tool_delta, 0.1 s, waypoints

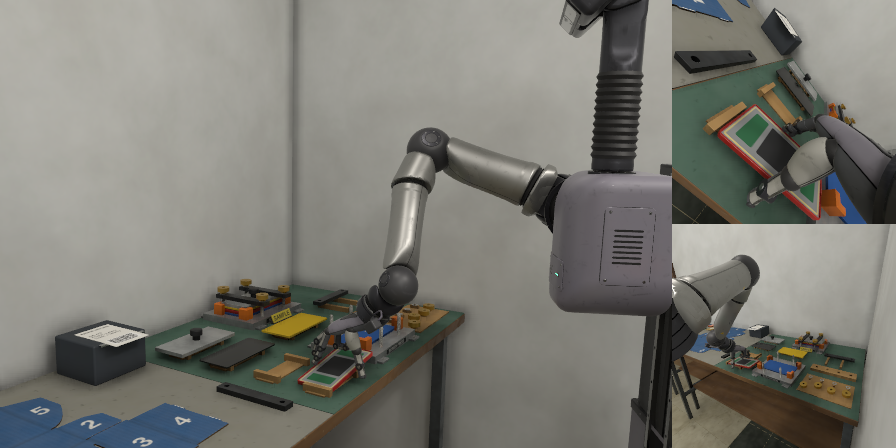R 13 432 1089, -7 100 3, -86 -8 50, 81, tips 13 -11 103, 20 87 105, 5 92 105, -8 34 55. Base. Camera 1307, 0 15 99, 100 -2 0

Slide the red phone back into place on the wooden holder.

R500500500501498500499t500500500i500503499m500497500r500500500 B500500500
